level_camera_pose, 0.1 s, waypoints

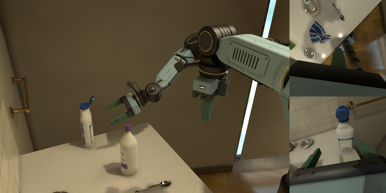R -147 518 878, -89 37 -27, -29 -2 96, 110. L 168 331 553, 0 100 1, 59 -1 81, 0. Camera 1588, 0 44 90, 100 0 0
R463629470411537473471498596110 L542583388500600501559499581000

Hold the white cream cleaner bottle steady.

R461631473407534487486499599110 L542583388499600502559499581000
